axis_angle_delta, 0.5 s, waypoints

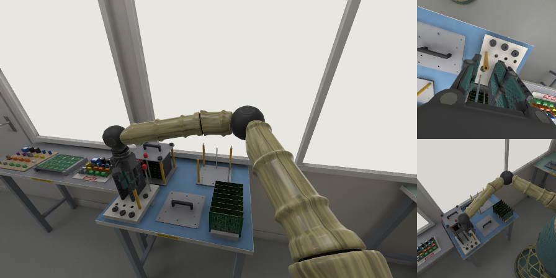R 725 174 1052, 0 0 -100, 44 90 0, 32. Base. Camera 139 -24 1555, 85 -23 -48, -26 -97 0

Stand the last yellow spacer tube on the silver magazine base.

position: -0.1 0.0 -1.8; rotation: 0.26 -0.95 0.16 0.1
base: 0.0 0.0 0.0
